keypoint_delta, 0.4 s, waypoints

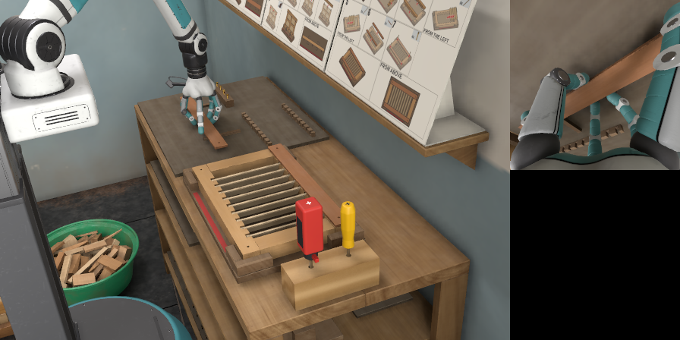R -234 851 1813, 0 100 0, 94 0 35, 43, tips 0 -29 147, 112 -36 129, 17 24 147, -17 24 147, -113 -37 129. Base. Camera 882, -4 50 86, 100 8 0

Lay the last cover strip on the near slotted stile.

R500500500518501507482501493t500531481i495501504m485479486r516478485l507502506 B500500500
